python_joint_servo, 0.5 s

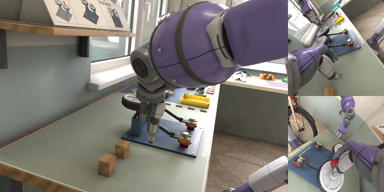R joints 91 46 -67 111 96 -69 -36, 425 -60 196, -1 0 -100, -8 100 0, 19, tips 15 27 125, 23 62 126, 6 62 125, -10 43 55. L joints 69 80 -67 120 98 -44 -48, 365 230 103, 0 0 -100, -26 97 0, 45, tips 15 -17 125, 24 -77 125, 7 -77 125, -10 -40 66. Torso joints 415. Base. Camera 231 756 349, 29 -92 -27, -94 -33 10
right.servo_j([1.588, 0.802, -1.173, 1.944, 1.674, -1.200, -0.631])
right.gripper.move(0.019)
right.move_thumb(0.015, 0.027, 0.125)
right.move_index(0.023, 0.062, 0.126)
right.move_middle(0.006, 0.062, 0.125)
right.move_ring(-0.010, 0.043, 0.055)
left.servo_j([1.204, 1.393, -1.174, 2.098, 1.708, -0.768, -0.844])
left.gripper.move(0.045)
left.move_thumb(0.015, -0.017, 0.125)
left.move_index(0.024, -0.077, 0.125)
left.move_middle(0.007, -0.077, 0.125)
left.move_ring(-0.010, -0.040, 0.066)
torso.move(0.415)
base.move(0.000, 0.000, 0.000)

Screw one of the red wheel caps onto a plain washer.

right.servo_j([1.655, 0.478, -1.264, 1.770, 1.496, -1.139, -0.405])
right.gripper.move(0.004)
right.move_thumb(0.017, 0.046, 0.119)
right.move_index(0.022, 0.051, 0.123)
right.move_middle(0.005, 0.053, 0.122)
left.servo_j([1.204, 1.393, -1.174, 2.099, 1.709, -0.767, -0.844])
left.move_ring(-0.010, -0.040, 0.065)
